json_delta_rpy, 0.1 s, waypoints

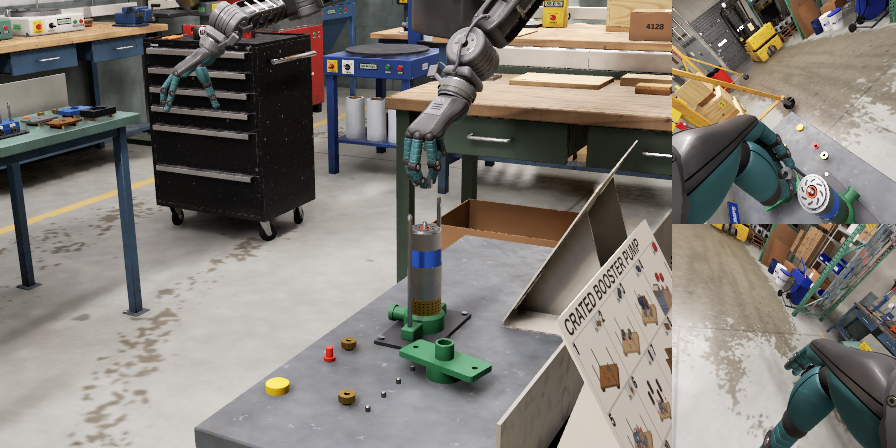R 612 -174 291, 0 0 -100, 100 0 0, 96, tips 15 -12 123, 21 106 124, 4 106 125, -13 107 122. L 289 631 280, 0 0 -100, -85 -53 0, 13, tips 15 -32 124, 24 -59 125, 5 -61 125, -10 -43 55. Base. Camera 773 2032 663, -22 -93 -30, -97 23 -2

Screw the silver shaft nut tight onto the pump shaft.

{"right": {"position": {"x": -0.7, "y": 0.1, "z": -0.4}}, "left": {"position": {"x": 1.8, "y": -0.6, "z": -7.2}, "rotation": {"roll": 0.0, "pitch": 0.0, "yaw": -7.5}, "grip": 0.00, "thumb": {"thumb_x": 1.5, "thumb_y": -19.0, "thumb_z": -6.3}, "index": {"index_x": -2.0, "index_y": 9.1, "index_z": -3.1}, "middle": {"middle_x": 0.0, "middle_y": 9.5, "middle_z": -4.6}, "ring": {"ring_x": 0.0, "ring_y": 0.4, "ring_z": 0.4}}}
